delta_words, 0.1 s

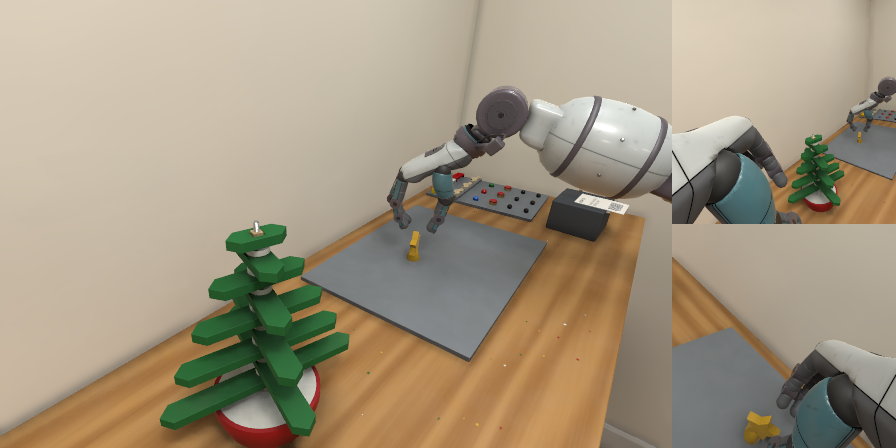R 173 339 725, 0 100 0, -93 0 38, 34, tips 21 31 153, 30 85 154, 6 84 154. L -113 103 62, 31 87 37, 38 25 -89, 19, tips 22 -30 153, 23 -85 154, 9 -55 93. Base. Camera 426, 1 43 90, 100 -2 0

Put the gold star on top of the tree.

R left 5 down 19 near 10 ccw 1 close 8t500505500i500496500m500495500 L right 0 B500500500
